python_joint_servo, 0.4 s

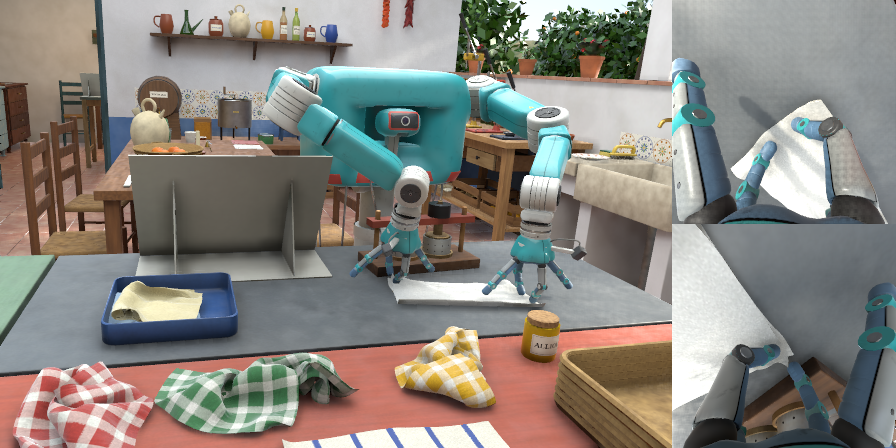R joints 85 34 -103 86 -74 66 60, 417 -129 20, -25 -1 -97, -97 -2 25, 16, tips 0 -15 123, 96 0 108, 0 15 123, -91 0 113. L joints 81 20 -93 50 -84 69 40, 564 111 13, 0 1 -100, 100 -8 0, 27, tips 0 20 123, 96 0 108, 0 -21 123, -96 0 108. Torso joints 475. Base. Camera 1489 -644 452, -91 32 -26, 32 95 4
right.servo_j([1.488, 0.595, -1.790, 1.499, -1.284, 1.149, 1.050])
right.gripper.move(0.016)
right.move_thumb(0.000, -0.015, 0.123)
right.move_index(0.096, 0.000, 0.108)
right.move_middle(0.000, 0.015, 0.123)
right.move_ring(-0.091, 0.000, 0.113)
left.servo_j([1.408, 0.342, -1.616, 0.864, -1.471, 1.205, 0.706])
left.gripper.move(0.027)
left.move_thumb(0.000, 0.020, 0.123)
left.move_index(0.096, 0.000, 0.108)
left.move_middle(0.000, -0.021, 0.123)
left.move_ring(-0.096, 0.000, 0.108)
torso.move(0.475)
base.move(0.000, 0.000, 0.000)

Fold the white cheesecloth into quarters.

right.servo_j([1.504, 0.606, -1.788, 1.522, -1.291, 1.152, 1.053])
right.move_thumb(0.000, -0.016, 0.123)
right.move_middle(0.000, 0.015, 0.124)
right.move_ring(-0.095, 0.000, 0.109)
left.servo_j([1.436, 0.381, -1.611, 0.928, -1.465, 1.225, 0.734])
left.gripper.move(0.031)
left.move_thumb(0.000, 0.022, 0.124)
left.move_index(0.096, 0.000, 0.109)
left.move_middle(0.000, -0.022, 0.124)
left.move_ring(-0.096, 0.000, 0.109)
